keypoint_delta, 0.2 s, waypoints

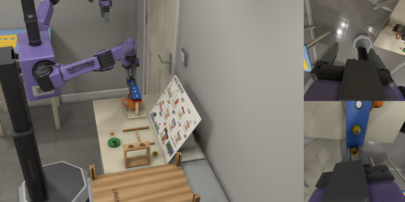R -102 1061 1771, 0 100 0, -88 0 -48, 25. L -278 794 2044, 0 100 0, 35 0 -94, 94. Base. Camera 1227, 2 57 82, 100 -3 0

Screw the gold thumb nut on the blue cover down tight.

R500500500487500493513500507 L500500500 B500500500
